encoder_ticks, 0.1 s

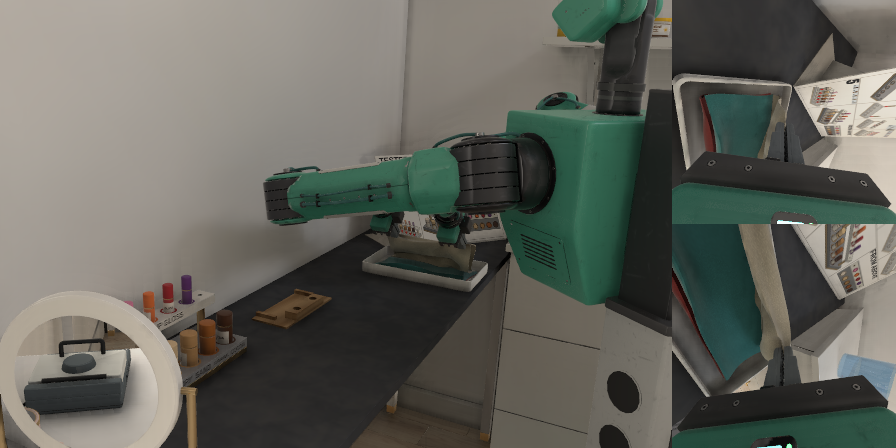R joints 99 2 -121 98 -106 99 -122, 563 -54 98, 39 -60 -70, 46 -53 71, 3. L joints 73 37 -86 93 69 -39 101, 709 68 98, 46 -55 -70, 46 -52 71, 2. Torso joints 602. Base. Camera -777 868 567, 89 -37 -26, -38 -92 3
3177,2072,673,3164,837,3178,660,3,2883,2469,1065,3104,2837,1605,3193,2,602,0,0,2048

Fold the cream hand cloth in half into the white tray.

3162,2053,672,3158,838,3182,678,5,2869,2491,1064,3124,2826,1614,3194,4,602,0,0,2048
